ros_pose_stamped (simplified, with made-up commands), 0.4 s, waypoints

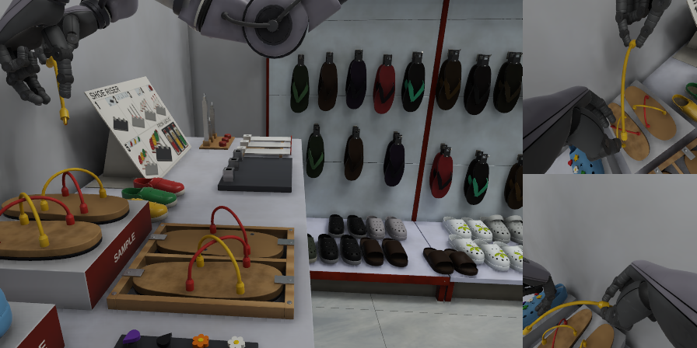R 739 70 354, -4 62 -78, 95 27 17, 0, tips 15 35 124, 21 56 125, 5 45 63, -12 43 55, -28 40 51. L 658 216 313, -22 9 -97, -97 10 23, 27, tips 14 -26 124, 22 -68 125, 5 -68 125, -11 -40 66, -27 -38 59. Base. Camera 313 795 390, 4 -94 -34, -100 -4 0
right_pose: {position: {x: 0.7385, y: 0.0696, z: 0.3537}, orientation: {x: -0.549, y: -0.768, z: -0.256, w: 0.206}}
right_gripper: {position: 0.0005}
right_thumb: {thumb_x: 0.0152, thumb_y: 0.0348, thumb_z: 0.1237}
right_index: {index_x: 0.0212, index_y: 0.0555, index_z: 0.1252}
right_middle: {middle_x: 0.0050, middle_y: 0.0450, middle_z: 0.0631}
right_ring: {ring_x: -0.0118, ring_y: 0.0427, ring_z: 0.0554}
right_little: {little_x: -0.0278, little_y: 0.0404, little_z: 0.0508}
left_pose: {position: {x: 0.6585, y: 0.2162, z: 0.3133}, orientation: {x: 0.663, y: -0.739, z: -0.110, w: 0.052}}
left_gripper: {position: 0.0267}
left_thumb: {thumb_x: 0.0144, thumb_y: -0.0262, thumb_z: 0.1242}
left_index: {index_x: 0.0223, index_y: -0.0679, index_z: 0.1251}
left_middle: {middle_x: 0.0050, middle_y: -0.0679, middle_z: 0.1254}
left_ring: {ring_x: -0.0113, ring_y: -0.0397, ring_z: 0.0658}
left_little: {little_x: -0.0271, little_y: -0.0379, little_z: 0.0590}
base: {forward: 0.0000, left: 0.0000, turn_left: 0.000}

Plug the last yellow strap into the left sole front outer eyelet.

right_pose: {position: {x: 0.7379, y: 0.0668, z: 0.3534}, orientation: {x: -0.549, y: -0.768, z: -0.256, w: 0.206}}
right_gripper: {position: 0.0000}
right_thumb: {thumb_x: 0.0200, thumb_y: 0.0509, thumb_z: 0.1178}
right_index: {index_x: 0.0202, index_y: 0.0402, index_z: 0.1186}
right_ring: {ring_x: -0.0117, ring_y: 0.0427, ring_z: 0.0553}
right_little: {little_x: -0.0276, little_y: 0.0405, little_z: 0.0508}
left_pose: {position: {x: 0.6570, y: 0.2142, z: 0.3122}, orientation: {x: 0.663, y: -0.739, z: -0.110, w: 0.052}}
left_gripper: {position: 0.0271}
left_thumb: {thumb_x: 0.0145, thumb_y: -0.0261, thumb_z: 0.1243}
left_index: {index_x: 0.0226, index_y: -0.0687, index_z: 0.1258}
left_middle: {middle_x: 0.0050, middle_y: -0.0680, middle_z: 0.1253}
left_ring: {ring_x: -0.0115, ring_y: -0.0404, ring_z: 0.0650}
left_little: {little_x: -0.0275, little_y: -0.0382, little_z: 0.0585}
base: {forward: -0.0354, left: -0.0913, turn_left: -0.133}
